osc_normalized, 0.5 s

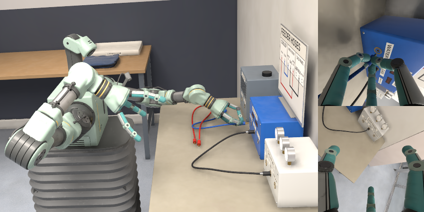R 325 -351 350, 78 7 -62, 27 -93 23, 142, tips 0 -82 147, 71 41 147, -71 41 147. L 696 222 66, 82 -28 -51, 58 47 67, 7, tips 0 8 143, 13 -3 145, -13 -5 145. Base. Camera 454 -1623 880, -7 93 -36, 100 5 -6

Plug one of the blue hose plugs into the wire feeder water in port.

[0.000, 0.000, 0.000, 0.000, 0.000, 0.000, -1.00, 0.000, 0.000, 0.000, 0.000, 0.000, 0.000, 0.000, 0.000, 0.000, 0.085, -0.001, -0.003, -0.003, 0.006, 0.005, 1.00, 0.000, 0.000, 0.000, -0.008, -0.005, -0.005, 0.000, 0.000, 0.000, 0.000, 0.000, 0.000]
